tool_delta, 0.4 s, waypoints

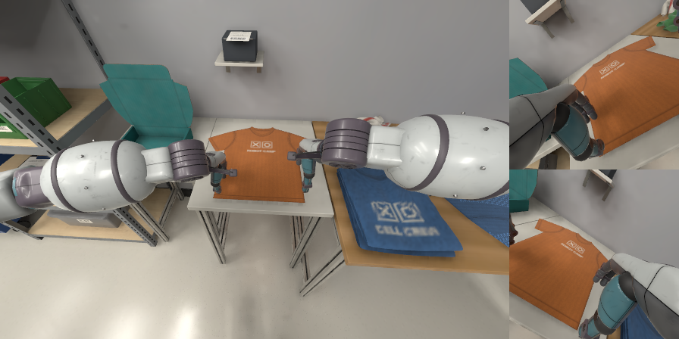R 159 462 399, -1 100 0, 4 0 100, 92, tips 22 2 153, 30 113 155, 6 116 154. L -124 527 416, 0 100 0, -4 0 -100, 47, tips 22 -26 153, 30 -92 154, 6 -94 154. Base. Head 0 48. Camera 584, 0 74 67, 100 0 0

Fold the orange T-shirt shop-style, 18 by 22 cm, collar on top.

R501500525500500500486t500507500i500491500m500492500 L499500505500500500498t500499500i500502500m500502500 B500500500
